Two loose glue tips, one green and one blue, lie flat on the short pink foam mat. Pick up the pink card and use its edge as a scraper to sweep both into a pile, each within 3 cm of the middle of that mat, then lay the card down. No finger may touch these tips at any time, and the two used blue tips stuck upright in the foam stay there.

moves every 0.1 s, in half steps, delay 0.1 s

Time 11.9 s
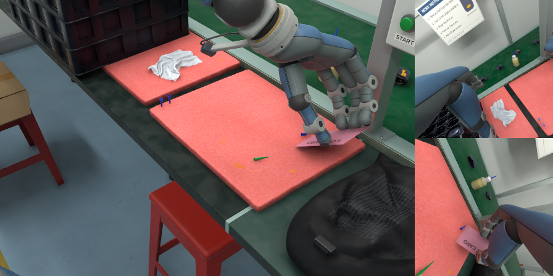C540 R557636427538582457571504570047t526537697i537610699m507611700r478606694e423511435 L465593508500600500420500440154t526517696i537333699m507332700r478331694e351460513

R470498543498454501500e515494489
R469498542500450500500e532480476
R468498540500448500500e543466466
R467498538501448502500e556456453
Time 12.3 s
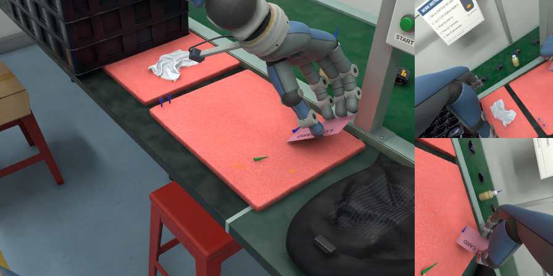C540 R553636434548582467551504586047t526537697i537610699m507611700r478606694e424509434 L465592508500600500420500440154t526517696i537333699m507332700r478331694e351460513

R463498536501448502500e564450444
R460498535501448502500e573448434
R456498533500448504500e578446424
R454498529500448504500e574454424
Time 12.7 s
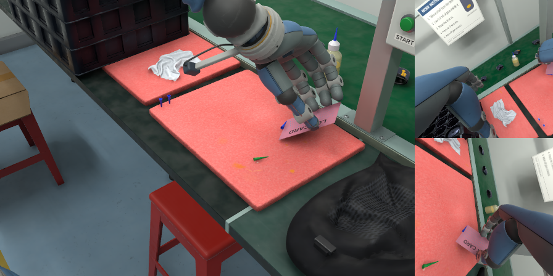C540 R549636440555581480529504596047t526537697i537610699m507611700r478606694e429503430 L465592508500600500420500440154t526517696i537333699m507332700r478331694e351460513

R453496527500448504500
R451496524502448503500
R449496520502448503500
R451498515502452503500
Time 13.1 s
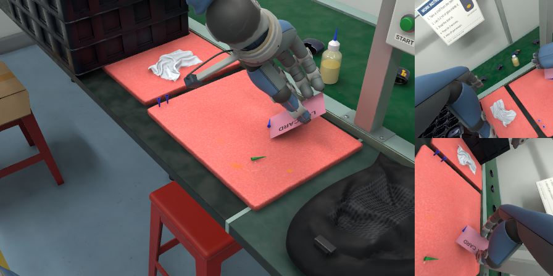C540 R543636445558581495501505600047t526537697i537610699m507611700r478606694e436496421 L465593508500600500420500440154t526517696i537333699m507332700r478331694e351460513

R458498511500458504500 L496496500
R466498506500468504500
R476498503499476503500
hold
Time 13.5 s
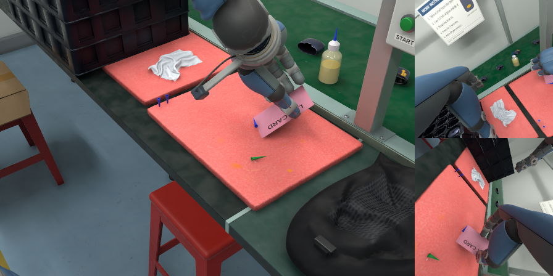C540 R536636448557582511475504597047t526537697i537610699m507611700r478606694e440496418 L465592508500600500420500440154t526517696i537333699m507332700r478331694e351460513

hold
hold
hold
hold
